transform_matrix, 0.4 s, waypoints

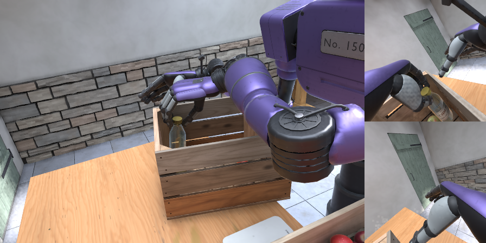R 597 -635 261, 82 27 -51, 37 -92 12, 168, tips 26 -19 216, 37 182 218, 7 183 219, -22 184 213, -49 181 180. L 563 -428 247, 32 -26 -91, -80 43 -41, 31, tips 27 -52 217, 37 -109 219, 7 -109 219, -22 -105 213, -48 -108 191. Camera 864 504 727, -29 -85 -45, -92 37 -11
right matrix: 0.436 0.373 0.819 0.597 0.289 -0.920 0.266 -0.635 0.853 0.121 -0.508 0.261; gripper: 0.168; thumb: 0.026 -0.019 0.216; index: 0.037 0.182 0.218; middle: 0.007 0.183 0.219; ring: -0.022 0.184 0.213; little: -0.049 0.181 0.180
left matrix: -0.501 -0.805 0.318 0.563 -0.862 0.434 -0.261 -0.428 0.072 -0.405 -0.911 0.247; gripper: 0.031; thumb: 0.027 -0.052 0.217; index: 0.037 -0.109 0.219; middle: 0.007 -0.109 0.219; ring: -0.022 -0.105 0.213; little: -0.048 -0.108 0.191

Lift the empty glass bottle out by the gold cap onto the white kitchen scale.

right matrix: 0.435 0.373 0.820 0.596 0.288 -0.920 0.266 -0.635 0.853 0.121 -0.507 0.262; thumb: 0.026 -0.018 0.216
left matrix: -0.838 -0.525 0.148 0.559 -0.543 0.777 -0.319 -0.417 0.053 -0.348 -0.936 0.354; gripper: 0.016; thumb: 0.028 -0.073 0.212; index: 0.037 -0.099 0.216; middle: 0.007 -0.101 0.216
